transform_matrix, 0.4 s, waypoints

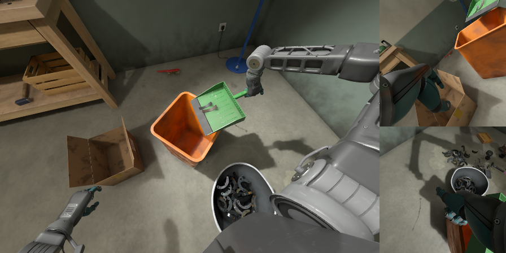R 410 -603 613, 47 -29 -83, -83 16 -53, 0, tips 68 94 79, 22 38 60, 5 38 62, -12 41 68. L 429 277 553, 19 -4 -98, -76 63 -17, 22, tips 15 -21 124, 15 -73 125, 6 -44 74, -10 -41 66. Base. Head -38 63. Camera 209 -39 1156, 36 -28 -89, -62 -79 0
right matrix: -0.290 -0.833 0.471 0.410 -0.942 0.163 -0.292 -0.603 0.167 -0.528 -0.832 0.613; gripper: 0.000; thumb: 0.068 0.094 0.079; index: 0.022 0.038 0.060; middle: 0.005 0.038 0.062; ring: -0.012 0.041 0.068
left matrix: -0.621 -0.760 0.191 0.429 -0.779 0.626 -0.039 0.277 -0.090 -0.173 -0.981 0.553; gripper: 0.022; thumb: 0.015 -0.021 0.124; index: 0.015 -0.073 0.125; middle: 0.006 -0.044 0.074; ring: -0.010 -0.041 0.066
base: 0.000 0.000 0.000
head: -0.665 1.099

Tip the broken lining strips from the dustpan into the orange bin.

right matrix: -0.180 -0.857 0.484 0.464 -0.914 -0.036 -0.403 -0.603 0.363 -0.515 -0.777 0.649; thumb: 0.065 0.095 0.079; index: 0.022 0.041 0.059; middle: 0.005 0.040 0.059; ring: -0.012 0.042 0.064
left matrix: -0.621 -0.760 0.191 0.430 -0.779 0.626 -0.039 0.277 -0.090 -0.173 -0.981 0.553; thumb: 0.015 -0.021 0.125
base: 0.000 0.000 -0.001
head: -0.664 1.099
